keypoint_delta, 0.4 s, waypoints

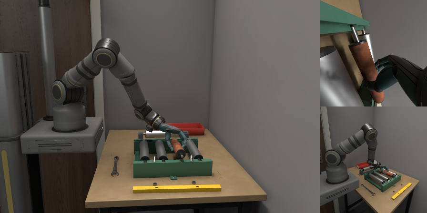R 77 393 1021, 24 80 -55, 97 -21 11, 31, tips 13 17 104, 20 60 105, 5 61 105. Base. Camera 465, 0 21 98, 100 -1 0

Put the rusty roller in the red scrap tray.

R498450506520496501492503501t502529490i498484495m499485495
